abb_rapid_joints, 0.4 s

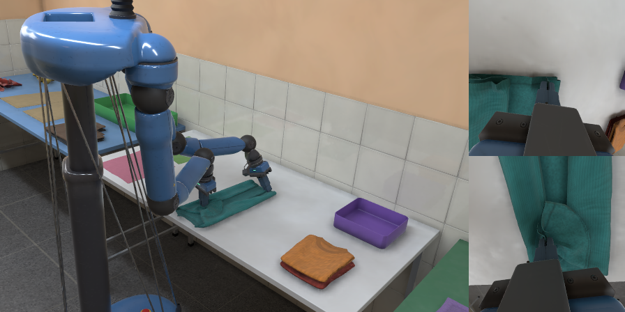R joints -51 2 98 4 -89 27, 328 117 35, 7 20 -98, 43 -89 -15, 3. L joints 2 18 73 15 -68 23, 632 183 27, 39 -23 -89, 40 -83 39, 3. Torso joints 708. Base. Camera -105 -1432 953, 31 86 -40, 95 -31 5
T_ROB_R: MoveAbsJ [-51.4,2.2,98.3,3.8,-89.0,26.7], vmax, fine, tool0;
T_ROB_R: g_MoveTo 3.0;
T_ROB_L: MoveAbsJ [2.3,17.8,72.8,15.3,-68.0,23.4], vmax, fine, tool0;
T_ROB_L: g_MoveTo 3.2;
Set_torso [708.4];
Set_base [0.0,0.0,0.0];

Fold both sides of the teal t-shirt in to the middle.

T_ROB_R: MoveAbsJ [-51.6,2.4,98.0,3.9,-88.7,27.0], vmax, fine, tool0;
T_ROB_R: g_MoveTo 2.5;
T_ROB_L: MoveAbsJ [2.5,17.7,73.2,15.4,-68.2,23.2], vmax, fine, tool0;
T_ROB_L: g_MoveTo 2.7;
